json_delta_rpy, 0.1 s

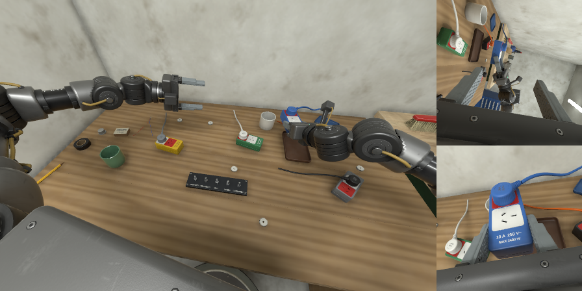R 663 -91 146, 84 30 -45, 33 -94 -3, 55. L 589 249 240, 43 -89 -16, 8 -14 99, 80. Base. Head 19 47. Camera 125 26 543, 64 22 -74, 32 -95 0

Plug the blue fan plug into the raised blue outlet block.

{"right": {"position": {"x": 4.1, "y": -13.2, "z": -14.3}, "rotation": {"roll": -0.2, "pitch": -0.3, "yaw": -1.9}, "grip": 0.41}}
